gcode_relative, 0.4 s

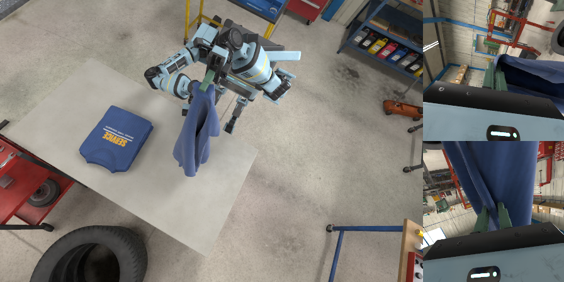R 593 -30 1161, 90 39 -20, -40 92 1, 20. L 614 -8 1525, 100 6 -5, -5 -1 -100, 3. Base. Camera 979 119 2043, -40 -5 -91, -45 88 15

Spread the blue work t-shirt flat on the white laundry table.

T1 G91 G1 X0.1 Y-0.5 Z0.0 A0.0 B0.0 C0.0 S9.9
T2 G91 G1 X0.0 Y0.0 Z0.0 A0.0 B0.0 C0.0 S0.5
